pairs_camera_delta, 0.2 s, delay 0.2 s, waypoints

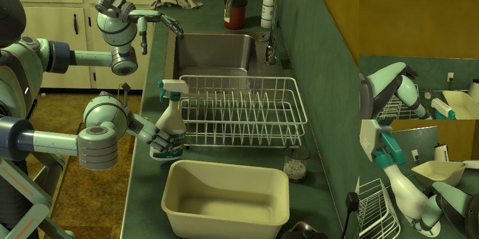R -44 53 1700, 59 32 74, 59 46 -66, 52, tips 13 15 124, 20 83 125, 3 81 125, -13 77 121. L -52 -230 1635, 40 91 -12, -91 41 5, 96, tips 15 12 123, 21 -106 124, 4 -106 125, -13 -107 121. Camera 1097, 1 -83 -56

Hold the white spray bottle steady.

R: position x=+56 y=+2 z=-30 rotation rx=+0.0 ry=+0.3 rz=-0.1 grip=-15 thumb thumb_x=+6 thumb_y=+43 thumb_z=-14 index index_x=+0 index_y=-25 index_z=-4 middle middle_x=+2 middle_y=-15 middle_z=-3 ring ring_x=+0 ring_y=-5 ring_z=-1 | L: position x=+40 y=+41 z=-50 rotation rx=+0.0 ry=-4.7 rz=-3.5 thumb thumb_x=+0 thumb_y=+0 thumb_z=+0 index index_x=+0 index_y=+0 index_z=+0 ring ring_x=+0 ring_y=+0 ring_z=+0
